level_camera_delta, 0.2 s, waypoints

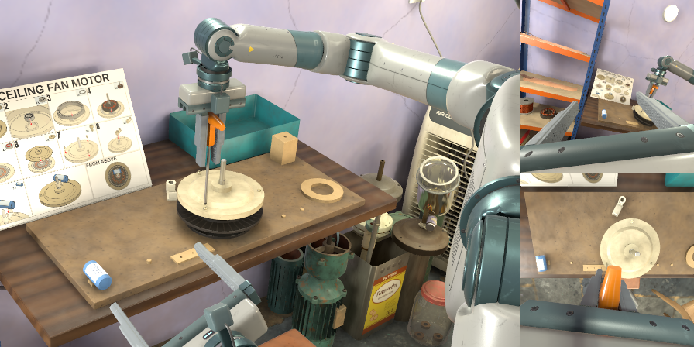R -40 700 1310, 0 100 0, 86 0 51, 23. L -74 613 774, -54 8 84, 74 -43 51, 128. Base. Camera 920, 5 48 87, 100 -10 0

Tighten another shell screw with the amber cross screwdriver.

R499500499500430500487 L500500500500500500500 B500500500
